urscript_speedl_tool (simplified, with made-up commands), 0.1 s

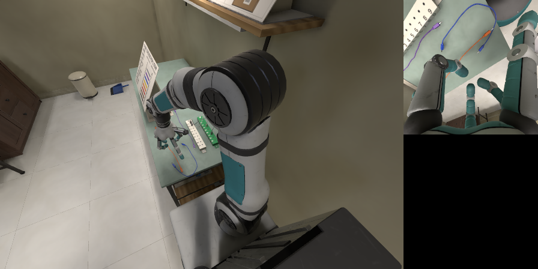R -164 614 435, 0 100 0, -93 0 -37, 26, tips 0 -21 132, 109 -35 133, 12 17 132, -12 17 132, -112 -36 130. Base. Head -25 51. Camera 780, 0 78 63, 100 0 0

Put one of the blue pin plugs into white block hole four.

speedl(in_tool([0.049, 0.073, 0.137, 0.01, 0.03, -0.94]), a=5)
rq_move(215)
set_thumb([0.000, -0.012, 0.025])
set_index([0.011, -0.009, -0.011])
set_middle([0.018, 0.019, 0.024])
set_ring([-0.008, 0.019, 0.024])
set_little([-0.043, -0.019, -0.043])
set_base([0.000, 0.000, 0.00])
set_head([0.00, 0.00])
